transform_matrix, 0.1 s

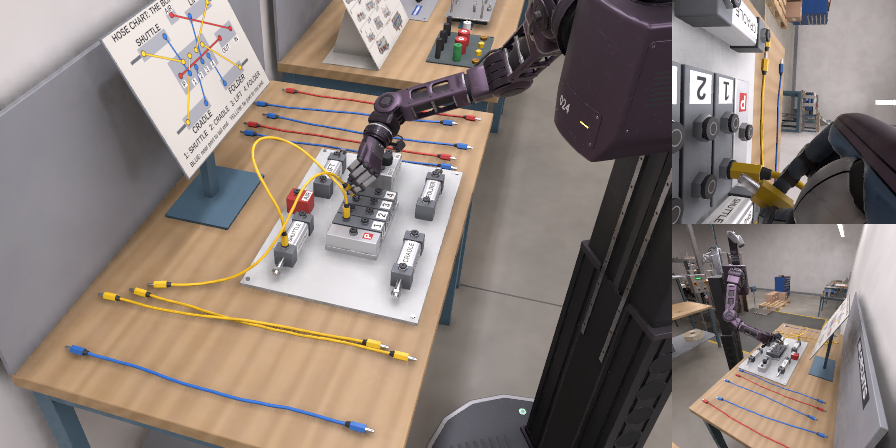R 384 -356 975, 73 9 -68, 0 99 14, 3, tips 13 28 104, 13 49 104, 6 38 53, -8 37 46, -18 35 42. Base. Camera 656 779 1839, -16 -75 -64, -98 21 -1
matrix: -0.683 0.003 0.730 0.384 0.105 0.990 0.094 -0.356 -0.723 0.141 -0.677 0.975; gripper: 0.003; thumb: 0.013 0.028 0.104; index: 0.013 0.049 0.104; middle: 0.006 0.038 0.053; ring: -0.008 0.037 0.046; little: -0.018 0.035 0.042
base: 0.000 0.000 0.000

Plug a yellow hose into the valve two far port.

matrix: -0.683 0.003 0.730 0.384 0.105 0.990 0.094 -0.356 -0.722 0.141 -0.677 0.975; gripper: 0.000; thumb: 0.015 0.042 0.100; index: 0.015 0.037 0.100
